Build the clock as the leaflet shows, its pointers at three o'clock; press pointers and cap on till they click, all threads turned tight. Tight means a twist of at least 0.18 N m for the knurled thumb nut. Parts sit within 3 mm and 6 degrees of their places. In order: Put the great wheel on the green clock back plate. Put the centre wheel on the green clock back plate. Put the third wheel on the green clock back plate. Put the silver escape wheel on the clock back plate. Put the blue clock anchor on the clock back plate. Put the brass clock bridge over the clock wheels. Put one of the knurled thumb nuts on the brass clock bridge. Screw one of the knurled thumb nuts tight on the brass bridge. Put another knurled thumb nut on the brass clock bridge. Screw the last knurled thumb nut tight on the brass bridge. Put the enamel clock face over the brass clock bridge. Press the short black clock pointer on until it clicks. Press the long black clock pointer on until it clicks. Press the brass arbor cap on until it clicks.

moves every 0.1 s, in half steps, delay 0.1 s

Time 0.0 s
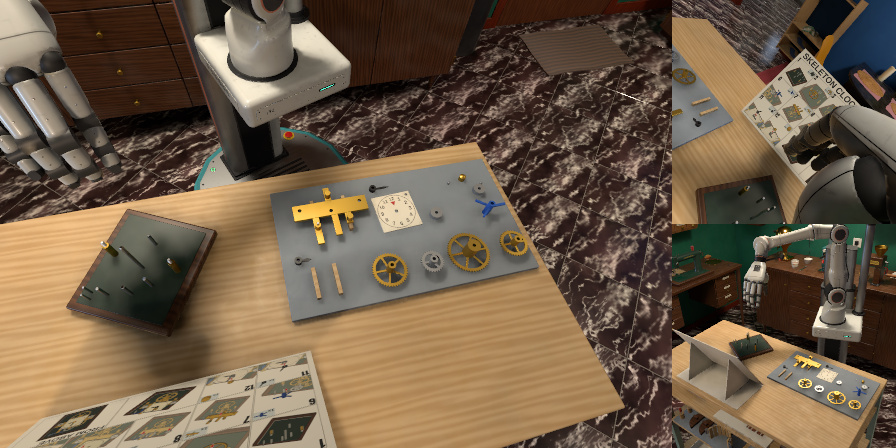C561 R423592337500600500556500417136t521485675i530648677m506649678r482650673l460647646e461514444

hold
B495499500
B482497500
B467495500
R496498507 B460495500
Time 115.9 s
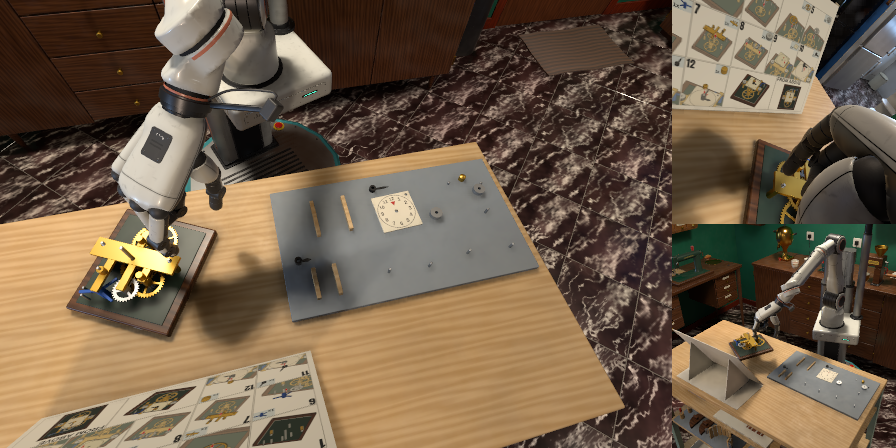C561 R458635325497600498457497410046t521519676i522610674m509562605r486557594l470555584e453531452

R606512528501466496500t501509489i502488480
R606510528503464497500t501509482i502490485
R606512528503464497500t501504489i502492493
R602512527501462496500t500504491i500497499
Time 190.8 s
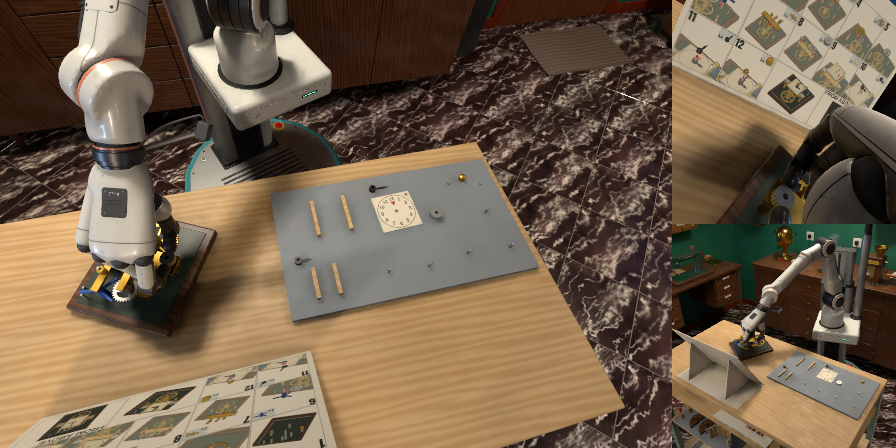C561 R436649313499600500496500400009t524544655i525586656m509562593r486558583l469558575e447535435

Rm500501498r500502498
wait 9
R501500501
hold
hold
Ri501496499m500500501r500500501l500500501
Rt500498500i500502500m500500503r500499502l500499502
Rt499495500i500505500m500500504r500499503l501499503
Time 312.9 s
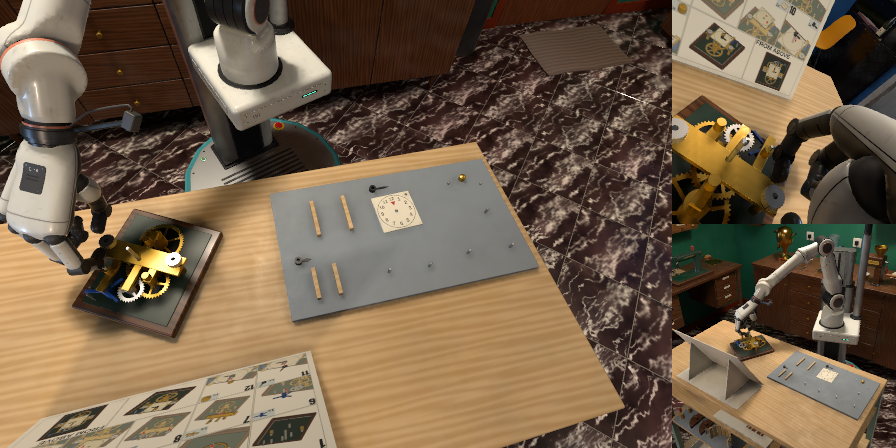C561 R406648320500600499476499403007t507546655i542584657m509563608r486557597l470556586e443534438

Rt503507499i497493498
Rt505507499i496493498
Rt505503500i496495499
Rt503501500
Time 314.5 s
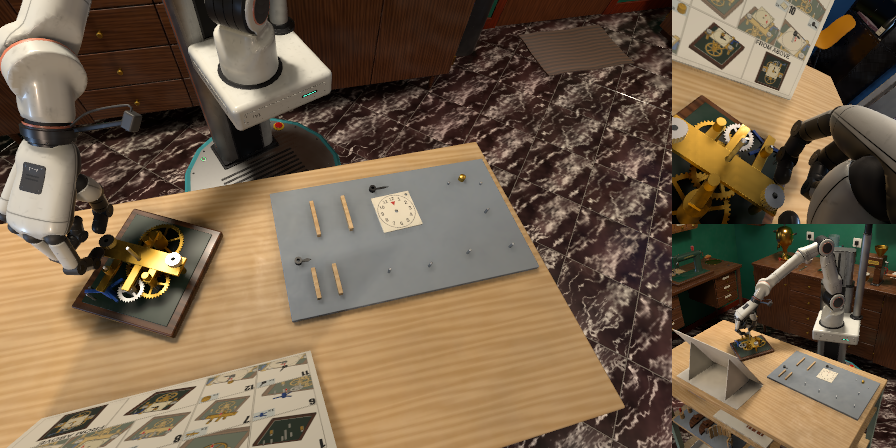C561 R406648320500600499476499403011t512543655i537587657m509563608r486557597l470556586e442534438

Rt494504500i505496500
Rt495504500
Rt499505500i500496500
Rt503506499i497495499
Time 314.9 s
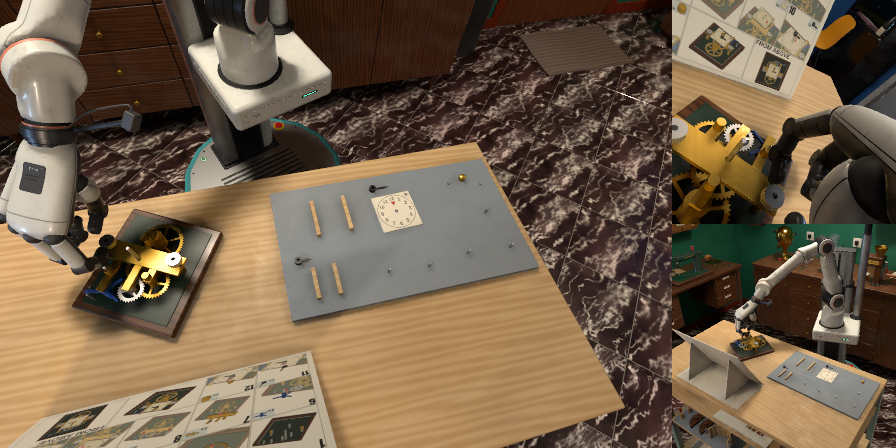C561 R406648320500600499476499403004t506548655i542583657m509563608r486557597l470556586e442534438

Rt506507499i496493499
Rt505504499i496495498
hold
hold
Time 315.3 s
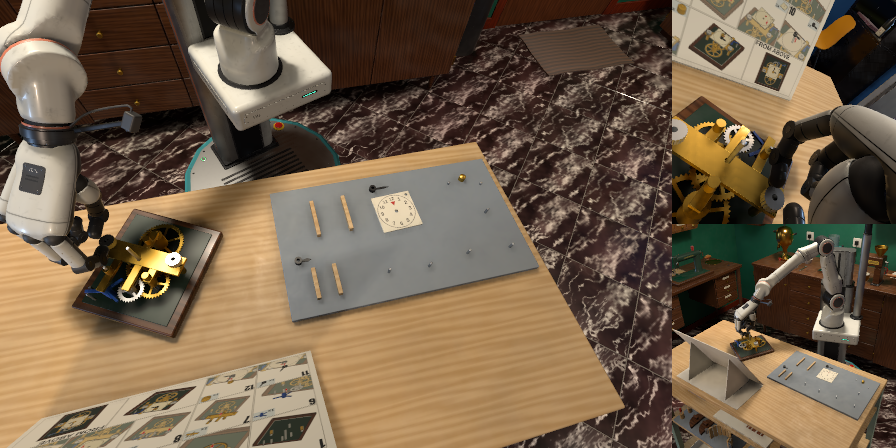C561 R406648320500600499476499403000t512554654i539580657m509563608r486557597l470556586e443534438

Rt501500500
hold
Rt501499500
Ri497497498
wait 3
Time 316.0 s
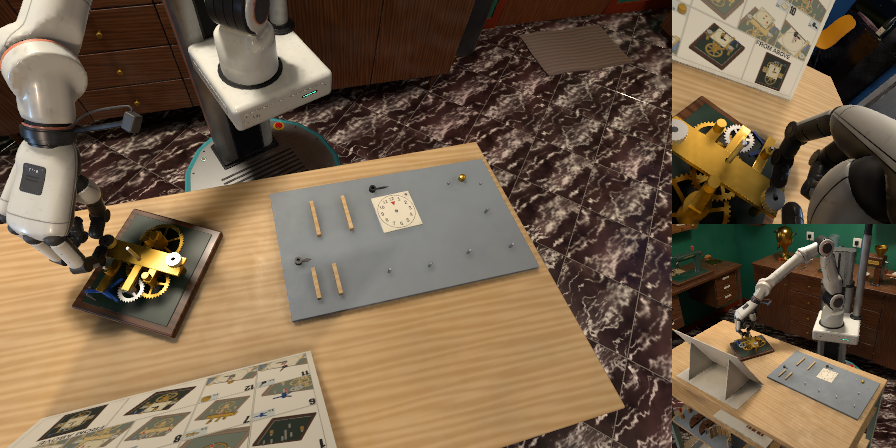C561 R406648320500600499476499403000t513553654i537581657m509563608r486557597l470556586e443534438

Rt498498501i501499499
Rt495494501i503502500
Rt494493501i503504500
Rt499493500i499505500
Rt506493500i493506500
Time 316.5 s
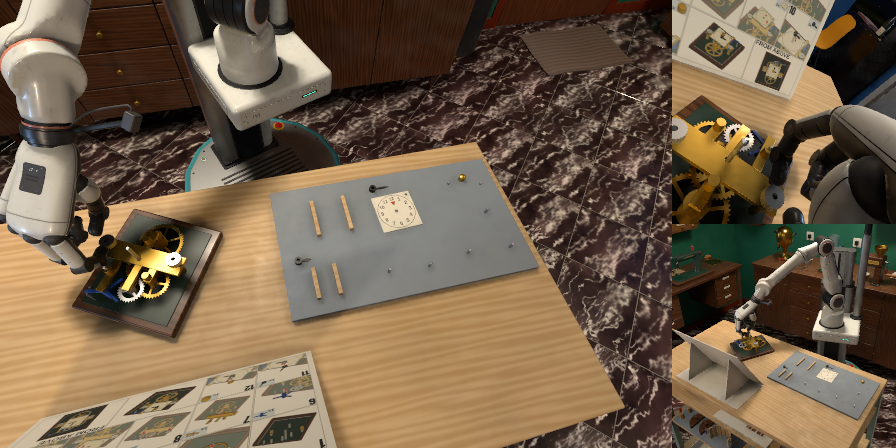C561 R406648320500600499476499403007t508546655i540585657m509563608r486557597l470556586e442534438

Rt512494500i488506500
Rt513496500i488504500
Rt499501500i501500500
Rt502500500i497502499m500499498r500500498l500500499
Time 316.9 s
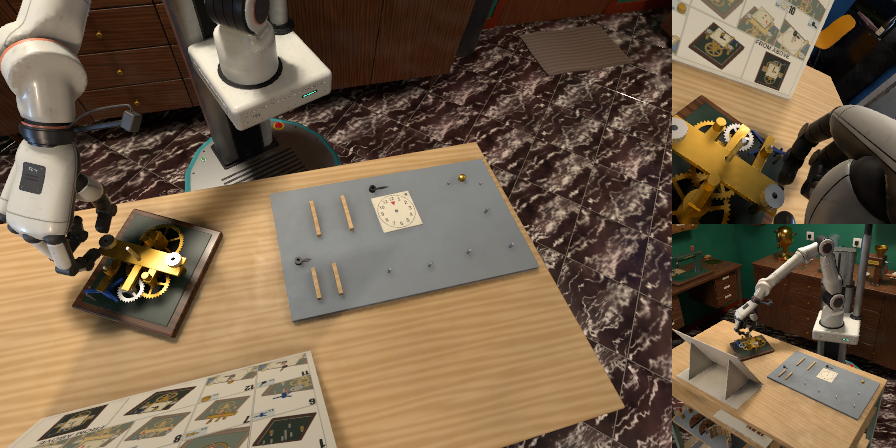C561 R406648320500600499476499403016t521540655i527591657m509563608r486557597l470556586e442534438

Rt504500500r500500497
R501496501
R500480503i498500500
R500460503
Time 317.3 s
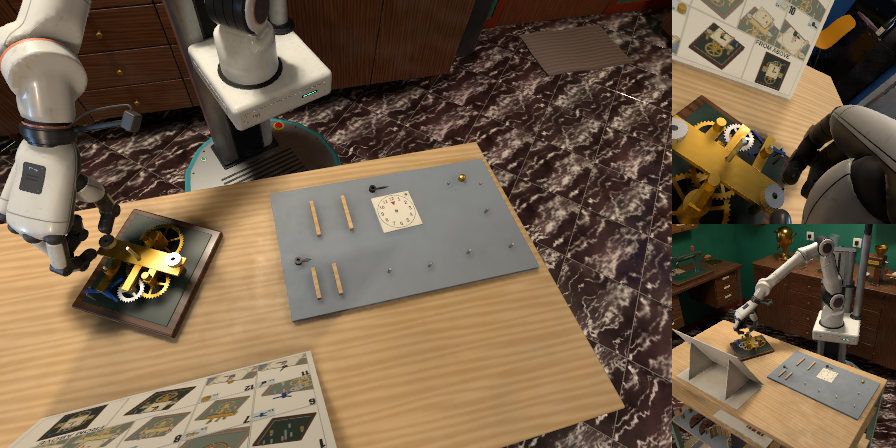C561 R406647320500600499476499403016t524540655i525593656m509562606r486557594l469556585e443534439

R501452501
R501458501
R500472500
hold
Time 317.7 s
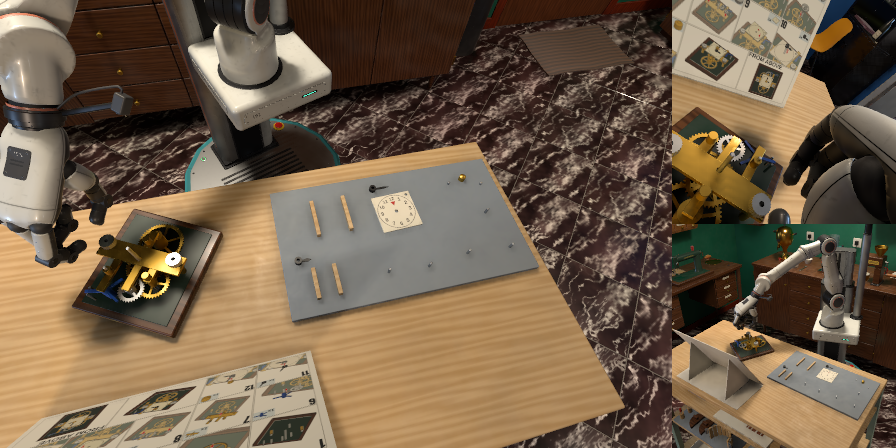C561 R406639320500600499476499403016t524540655i524592656m509562606r486557594l469556585e444533442

hold
hold
hold
Rt501498504i499504506m500500503
Rt501489514i499519517m499499520
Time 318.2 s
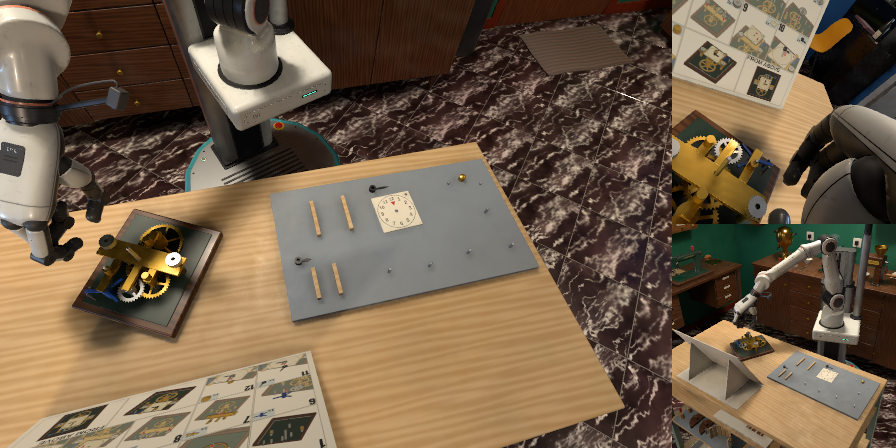C561 R406638320500600499476499403017t524540656i524594659m509562607r486557594l469556585e444533442

Rt500466521i501539520m497523553
Rt498454515i507546511m498566564
Rt499465506i508530502m501581543
Rt498480499i508512499m503556514
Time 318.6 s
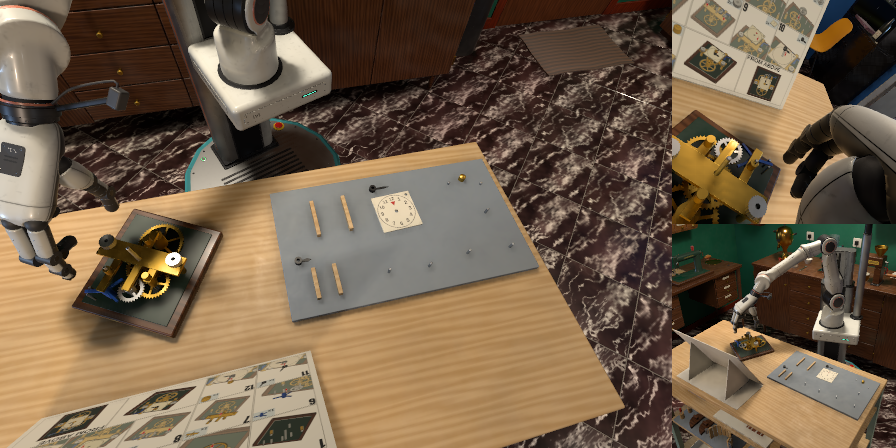C561 R406638320500600499476499403129t523490677i531646677m507635679r486557594l469556585e444533442

Ri504503499m502524500
Rt498495499m501508500
Ri500501500m500504500
Ri500501500
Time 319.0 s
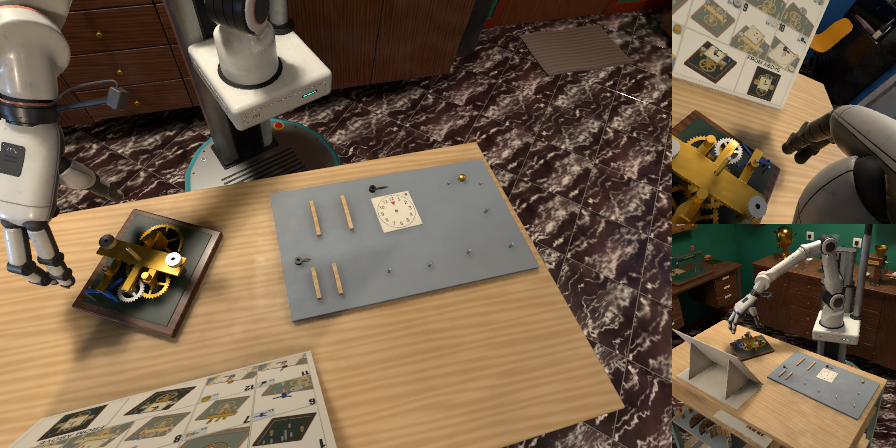C561 R406638320500600499476499403136t521485675i533649677m509649678r486557594l469556585e444533442

Rt500510501i500489501m500494499
R501498501t500516502i500488501m500488500
Rt500517501i500489500m500488500
Rt500514500i500490499m500488500
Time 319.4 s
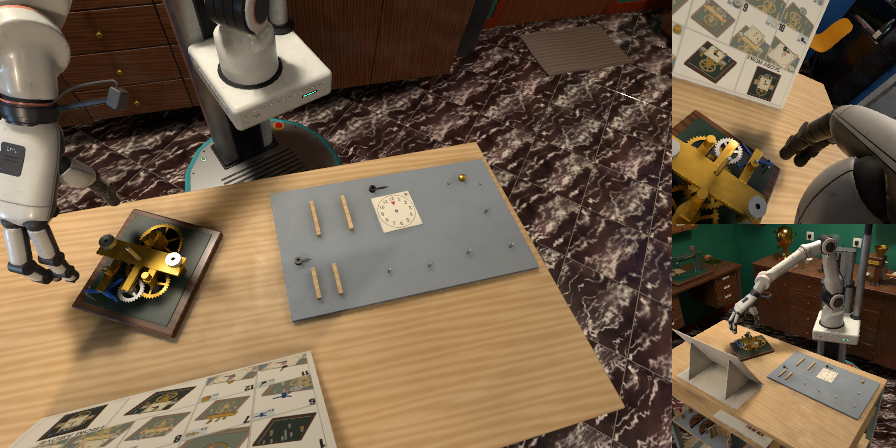C561 R406638320500600499476499403112t521503677i533634678m509636678r486557594l469556585e444533442

R501498501t500513500i500489500m500488500
Rt500514500i501489500m500488500
Rt500513500i501487500m500488500
Rt500510500i500488500m500488500
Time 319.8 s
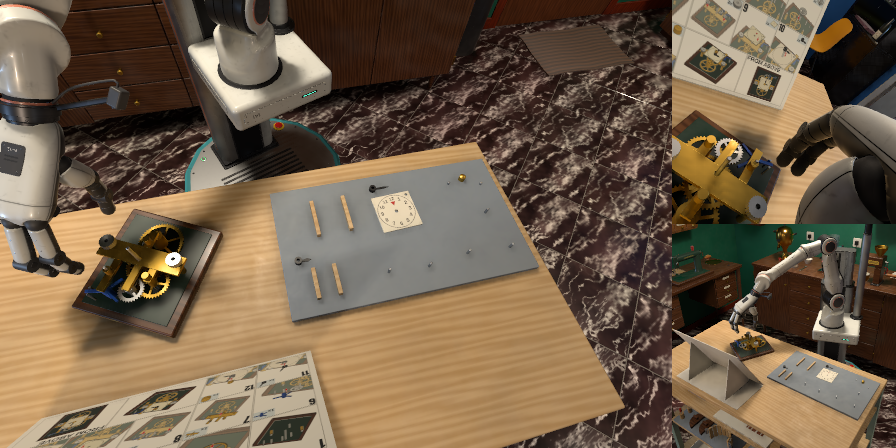C561 R406638320500600499476499403082t521518677i534620678m509622678r486557594l469556585e444533442

Rt500509500i500488500m500488500
Rt500508500i500488500m500488500
Rt500508500i500488500m500488500
Rt500508500i500488500m500488500
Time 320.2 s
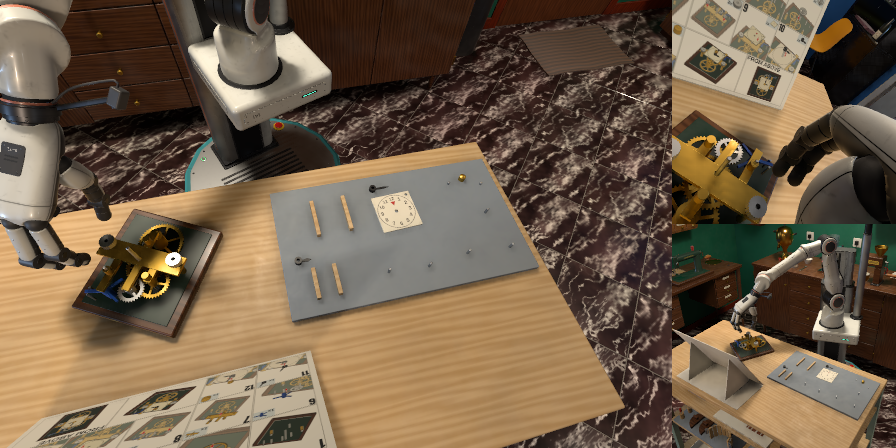C561 R406638320500600499476499403055t521529677i534603678m509606678r486557594l469556585e444533442

Rt500509500i500489500m500488500
Rt500509500i500495500m500495500
Rt500503500i500496500m500495500
Rt500503500
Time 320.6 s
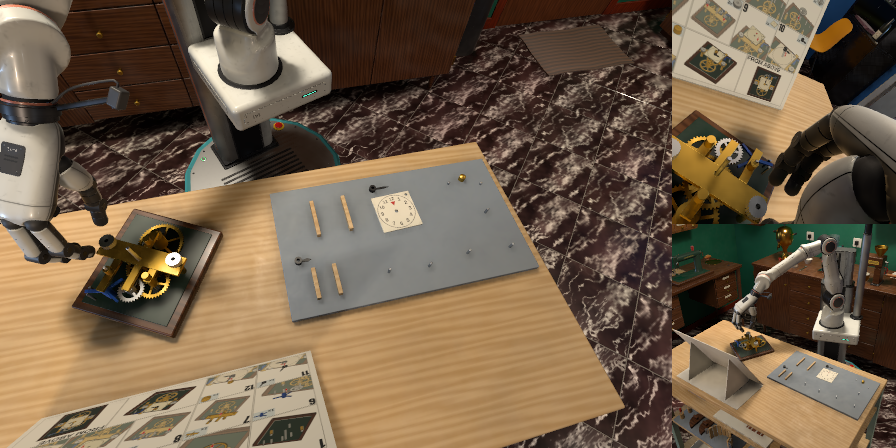C561 R406638320500600499476499403035t521538677i534594678m509595678r486557594l469556585e444533442

Rl501500499
Rt500506499i499497499m500497499r500500496l501500496
Rt500501500i500499500m500499500r500500499l500499500
R501496501i500501500r500500501
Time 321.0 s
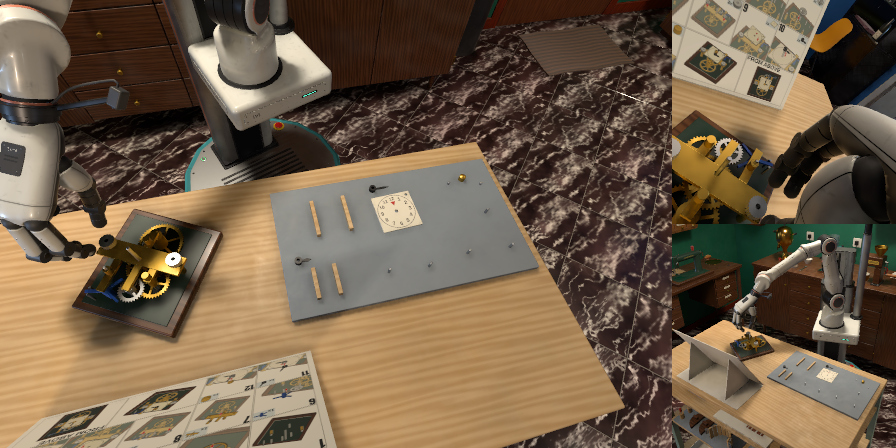C561 R406638320500600499476499403028t522542676i533590678m509591678r486557592l470556583e444533442

Rt500499500l500500502
R501496501
R501496501
R501494501
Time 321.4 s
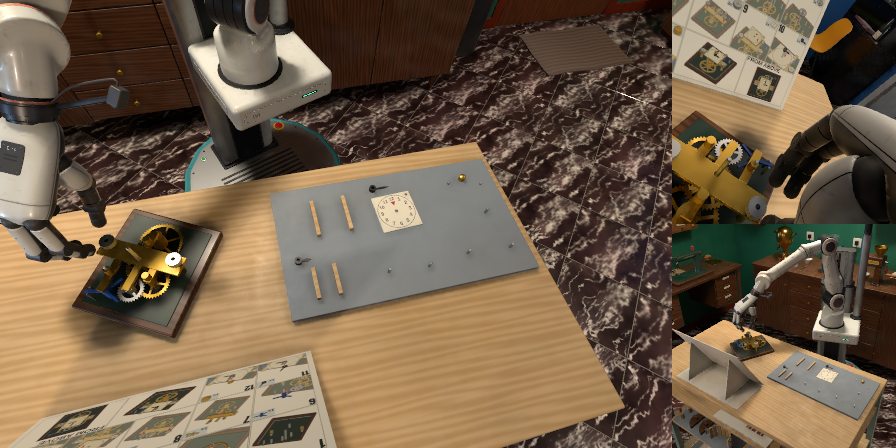C561 R406637320500600499476499403030t521541676i534592678m509592678r486557594l469556585e444533442

hold
R503496503500502500500
R504496501
R504496501500502500500
